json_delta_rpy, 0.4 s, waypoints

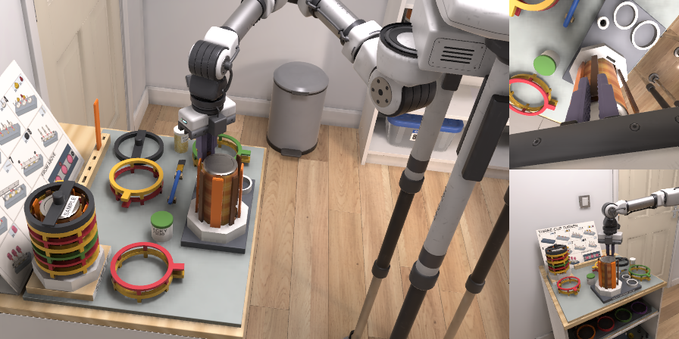R 617 75 191, -1 1 -100, -69 -72 0, 11. Base. Camera 470 1077 1005, 3 -77 -64, -99 -11 8

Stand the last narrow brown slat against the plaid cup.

{"arm": {"rotation": {"roll": 0.2, "pitch": -0.4, "yaw": 0.0}, "grip": 0.21}, "base": {"forward": 0.0, "left": -0.1, "turn_left": 0.0}}
